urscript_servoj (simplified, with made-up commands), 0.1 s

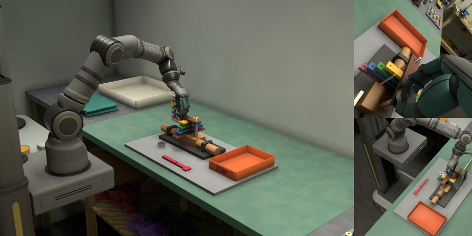R joints 11 32 27 82 -47 89 123, 511 -37 141, 0 0 -100, -16 -99 0, 22, tips 13 22 104, 20 56 105, 5 57 105. Torso joints 528. Base. Camera -522 -1301 711, 59 73 -34, 78 -63 -1
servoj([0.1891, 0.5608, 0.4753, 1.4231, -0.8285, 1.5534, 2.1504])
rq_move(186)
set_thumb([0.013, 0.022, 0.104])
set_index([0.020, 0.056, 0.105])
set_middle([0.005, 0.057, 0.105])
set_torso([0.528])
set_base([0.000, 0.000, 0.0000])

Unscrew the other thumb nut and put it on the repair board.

servoj([0.1928, 0.5495, 0.4791, 1.4387, -0.8343, 1.5380, 2.1341])
rq_move(237)
set_thumb([0.015, 0.042, 0.098])
set_index([0.018, 0.046, 0.103])
set_middle([0.005, 0.048, 0.102])
set_base([0.000, 0.000, -0.0002])
